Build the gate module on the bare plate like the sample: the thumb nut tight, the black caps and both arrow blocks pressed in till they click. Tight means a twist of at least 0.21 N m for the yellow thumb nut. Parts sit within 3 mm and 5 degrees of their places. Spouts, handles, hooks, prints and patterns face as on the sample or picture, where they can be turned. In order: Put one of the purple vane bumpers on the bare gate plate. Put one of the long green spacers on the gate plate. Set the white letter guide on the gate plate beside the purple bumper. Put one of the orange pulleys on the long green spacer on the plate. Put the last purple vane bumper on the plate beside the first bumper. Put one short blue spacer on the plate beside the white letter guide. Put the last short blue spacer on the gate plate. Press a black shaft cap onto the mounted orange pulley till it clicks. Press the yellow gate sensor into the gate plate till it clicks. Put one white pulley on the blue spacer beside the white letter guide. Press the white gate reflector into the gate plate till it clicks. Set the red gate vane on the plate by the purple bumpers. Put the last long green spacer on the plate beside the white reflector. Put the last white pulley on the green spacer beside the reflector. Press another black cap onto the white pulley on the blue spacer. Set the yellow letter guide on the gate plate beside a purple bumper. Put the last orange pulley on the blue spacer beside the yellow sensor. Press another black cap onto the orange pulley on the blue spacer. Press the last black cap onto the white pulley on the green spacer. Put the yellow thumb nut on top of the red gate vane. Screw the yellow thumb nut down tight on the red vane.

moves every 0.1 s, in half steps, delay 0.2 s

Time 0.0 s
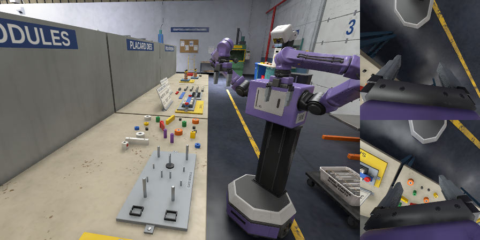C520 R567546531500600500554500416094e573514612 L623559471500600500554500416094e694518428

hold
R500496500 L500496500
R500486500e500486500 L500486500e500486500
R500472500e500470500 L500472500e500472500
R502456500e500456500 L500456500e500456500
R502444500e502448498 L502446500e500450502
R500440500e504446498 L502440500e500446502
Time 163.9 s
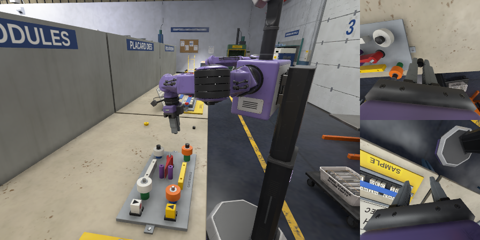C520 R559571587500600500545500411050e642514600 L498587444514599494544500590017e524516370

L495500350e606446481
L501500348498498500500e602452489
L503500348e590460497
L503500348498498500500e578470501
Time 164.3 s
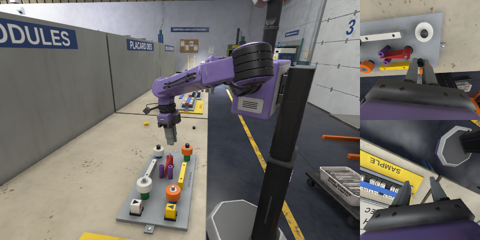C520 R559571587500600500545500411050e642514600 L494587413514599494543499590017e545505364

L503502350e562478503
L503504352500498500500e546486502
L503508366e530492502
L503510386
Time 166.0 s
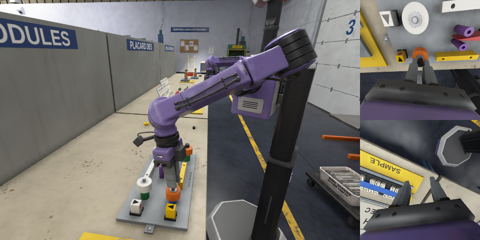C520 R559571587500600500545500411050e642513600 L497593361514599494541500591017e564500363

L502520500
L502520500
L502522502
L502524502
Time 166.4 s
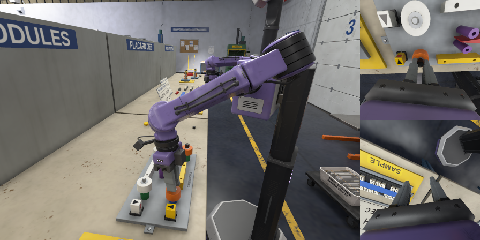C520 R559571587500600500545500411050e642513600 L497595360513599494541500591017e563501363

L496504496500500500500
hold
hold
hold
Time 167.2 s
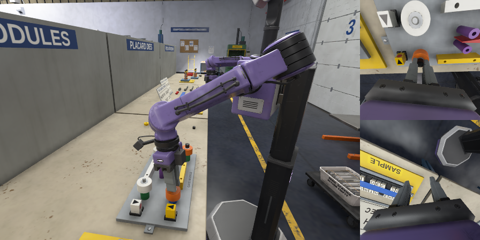C520 R559571587500600500545500411050e642513600 L497595360513599493541501591017e563501363

L496494498
hold
hold
L496492498
L496490498
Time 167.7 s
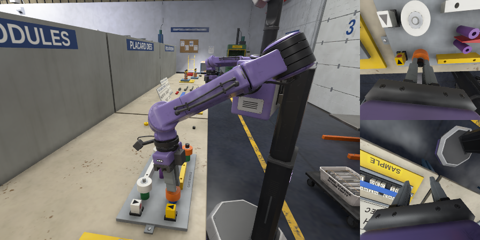C520 R559571587500600500545500411050e642513600 L497595360514599494541500591017e563501363

hold
hold
hold
L496490498500500502514
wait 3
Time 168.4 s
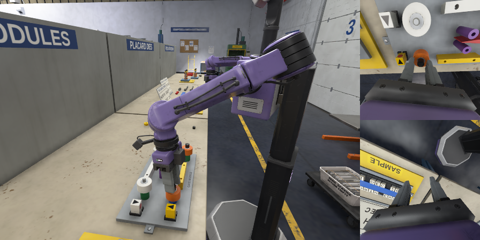C520 R559571587500600500545500411050e642513600 L496594360513599494541500591031e563501363

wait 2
L502484504
L502468516500500500509
L502464556
L499472598
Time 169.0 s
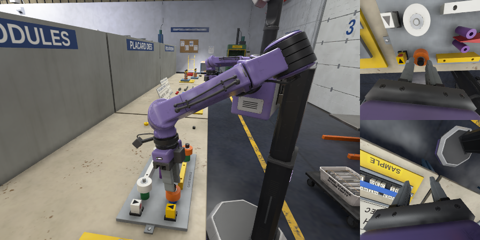C520 R559571587500600500545500411050e642513600 L496593361513599494541500591031e564501363

L499484632500498498500e476496502
L499492646500494498500e462502500
L499496650e448512498
L499498652502494500500e436524497
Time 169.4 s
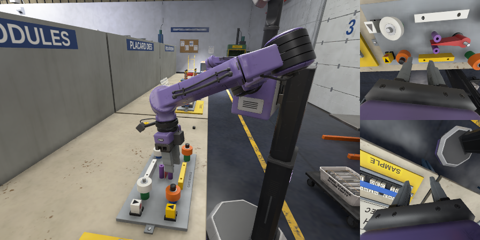C520 R559571587500600500545500411050e642513600 L496588379513599493540501592040e563499364

L501500652502492500500e422532499
L501500652502492500500e408540505
L503500654502492500500e396548513
L507500654502494500500e388554525
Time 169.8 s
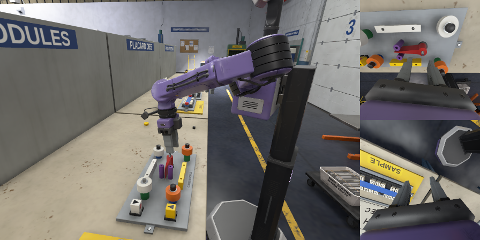C520 R559571587500600500545500411050e642513600 L495587407514599494536501593040e552502363

L515500652502494500500
L523500650502494500500
L533500648500492500500
L541500646500492500500
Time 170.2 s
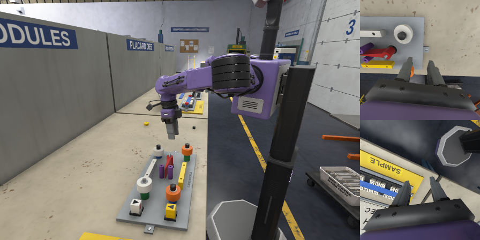C520 R559571587500600500545500411050e642513600 L496587435514599495532501595040e531512367

L551500644502494500500
L557500640502494500500
L565500637502494500500e421582623
L569500637502494500500e433576637
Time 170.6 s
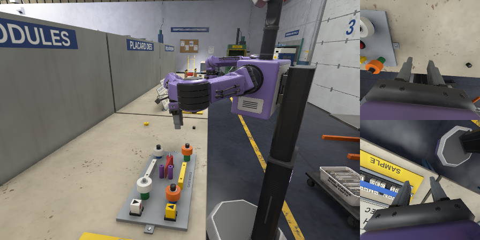C520 R559571587500600500545500411050e642513600 L503588463514599495528501596040e510528380

L573502635502494500500e449568648
L573506633502494500500e465558652
L569516627500494500500
L561524614
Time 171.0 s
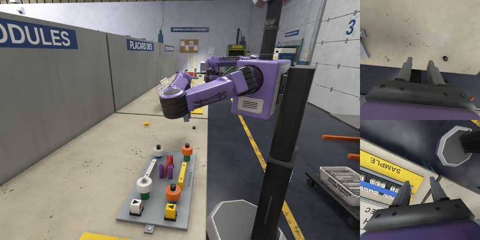C520 R559571587500600500545500411050e642513600 L515588488514599496524501597040e496542405

L545530584
L528532550
L512526520
hold
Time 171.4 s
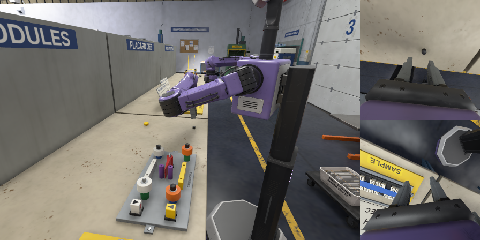C520 R559571587500600500545500411050e642513600 L525592508514599495521502598040e493550430

hold
hold
hold
L500518500
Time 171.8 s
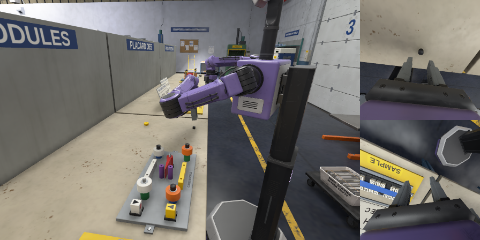C520 R559571587500600500545500411050e642513600 L526595509514599496521501598040e494552432

L500540500
L498562500
L498570500
L500558500
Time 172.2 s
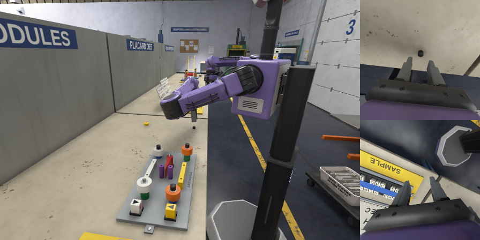C520 R559571587500600500545500411050e642513600 L526599510514599496522501598040e494553432

L500540500
L500518500
L500506500
hold
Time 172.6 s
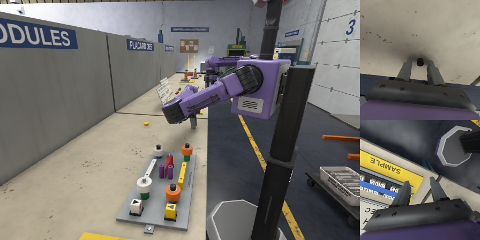C520 R559571587500600500545500411050e642513600 L525609510514599496522501598040e496557431

L500500500502500500460
hold
L500500500
hold
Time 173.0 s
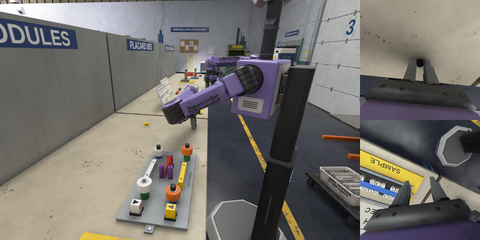C520 R559571587500600500545500411050e642513600 L525609510514599497522500598017e496558431

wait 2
L500484500
L500464498
L496432490
L490408476e484462486
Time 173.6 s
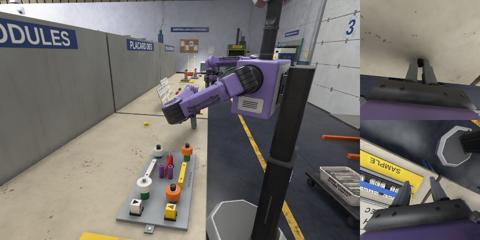C520 R559571587500600500545500411050e642513600 L525608510514599497522500598017e496557430

L480400448498498500500
L471408418
L461430392
L453452378
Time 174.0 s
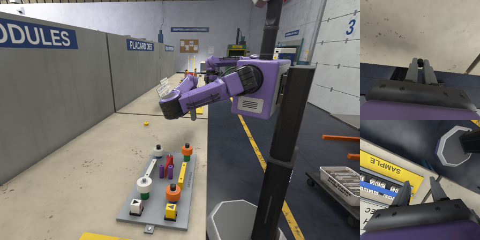C520 R559571587500600500545500411050e642513600 L524594506514599497521500598017e494551427

L451474370498498498500
L449486368
L449496366
L449498366
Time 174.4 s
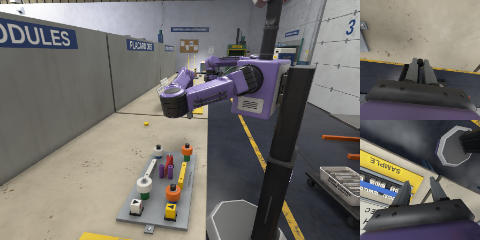C520 R559571587500600500545500411050e642513600 L515583481514599498520500598017e496541404

L451500366498498500500
L449500366e613402397
L449500368
L449500368
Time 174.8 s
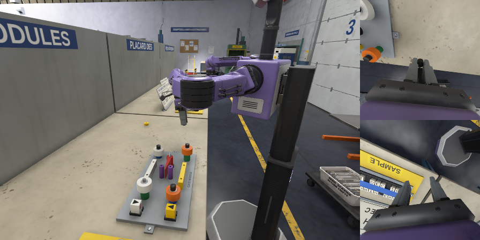C520 R559571587500600500545500411050e642513600 L507583456515599497519500598017e512526378

L449500368500498500500
L449500368e596446469
L449500368e580452483
L449500368498498502500e566460491
